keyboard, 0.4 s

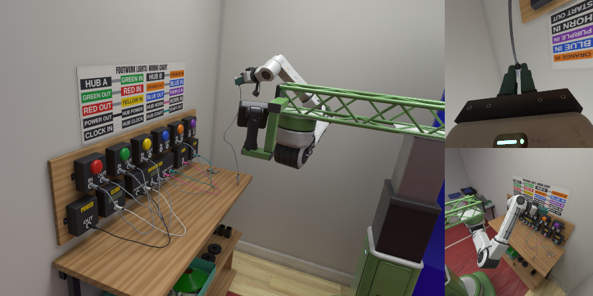R 100 173 1546, -55 35 75, -80 0 -59, 14. Base. Camera 753, 3 33 94, 100 -9 0

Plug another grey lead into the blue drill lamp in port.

> a41 f102 s50 k12 q15 l12 x14
